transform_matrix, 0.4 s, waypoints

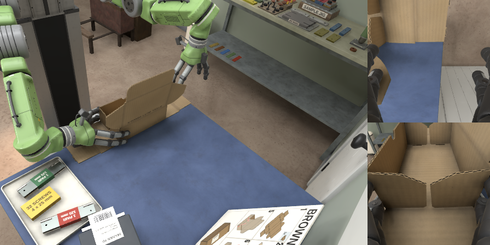R 504 -90 28, 3 96 -29, 100 -3 -1, 121, tips 18 -69 148, 18 68 148, -18 68 148, -18 -68 148. L 565 201 129, -1 0 -100, 2 100 0, 126, tips 18 75 146, 18 -72 147, -18 -74 146, -18 73 147. Base. Camera 1033 -434 700, -41 58 -71, 71 69 16
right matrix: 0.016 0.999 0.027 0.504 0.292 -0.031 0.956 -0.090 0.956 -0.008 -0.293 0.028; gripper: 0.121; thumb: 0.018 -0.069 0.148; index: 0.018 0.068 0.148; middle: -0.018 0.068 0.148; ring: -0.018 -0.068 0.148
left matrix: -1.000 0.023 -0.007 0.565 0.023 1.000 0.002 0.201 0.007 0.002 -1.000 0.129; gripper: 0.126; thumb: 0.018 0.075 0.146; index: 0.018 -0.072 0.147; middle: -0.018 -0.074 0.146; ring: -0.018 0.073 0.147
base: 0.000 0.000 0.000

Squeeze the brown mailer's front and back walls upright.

right matrix: 0.012 1.000 0.018 0.503 0.292 -0.021 0.956 -0.090 0.956 -0.007 -0.292 0.027; gripper: 0.105; thumb: 0.018 -0.049 0.152; index: 0.018 0.038 0.152; middle: -0.018 0.016 0.151; ring: -0.018 -0.017 0.150
left matrix: -0.997 0.067 0.041 0.544 0.068 0.997 0.023 0.205 -0.039 0.026 -0.999 0.124; gripper: 0.113; thumb: 0.018 0.064 0.147; index: 0.018 -0.062 0.147; middle: -0.018 -0.062 0.147; ring: -0.018 0.063 0.147
